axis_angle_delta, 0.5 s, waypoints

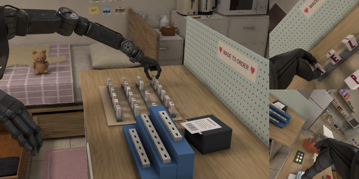R 380 -423 303, 0 0 -100, 100 0 0, 81, tips 13 -10 103, 18 89 104, 3 90 105, -11 90 102, -24 88 86. L 585 613 53, 19 5 -98, -94 -27 -19, 19, tips 13 -23 105, 20 -55 105, 5 -55 105, -8 -34 56, -18 -33 50. Base. Camera 650 -930 627, -9 92 -38, 99 10 1

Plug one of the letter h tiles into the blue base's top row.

right position: 0.0 0.0 0.0
left position: 0.0 0.1 -0.2; rotation: 1.00 0.07 0.07 0.1; gripper: 0.0; thumb: 0.0 -0.4 0.0; index: 0.0 0.7 0.0; middle: 0.0 0.5 0.0; ring: 0.0 -0.1 0.0; little: 0.0 0.0 -0.1
base: 0.0 0.0 0.0
